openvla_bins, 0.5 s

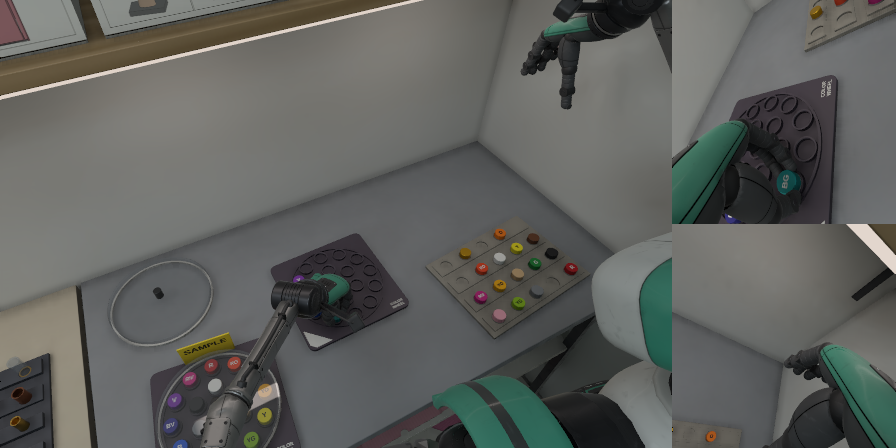R 366 -243 751, 3 68 73, -24 -71 66, 96, tips 15 -12 123, 21 106 124, 4 106 125, -13 107 122, -28 104 102. L 0 190 906, 2 68 74, -47 66 -59, 19, tips 15 -29 124, 24 -62 125, 6 -63 124, -10 -43 56, -22 -42 51. Base. Camera 821, -3 -68 -73

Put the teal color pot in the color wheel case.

128 128 128 128 128 128 255 128 128 128 128 128 128 128 128 128 128 128 128 128 128 128 128 128 128 128 128 128 74 128 135 129 128 122 128 128 121 128 128 129 128 128 128 128 128 128 128
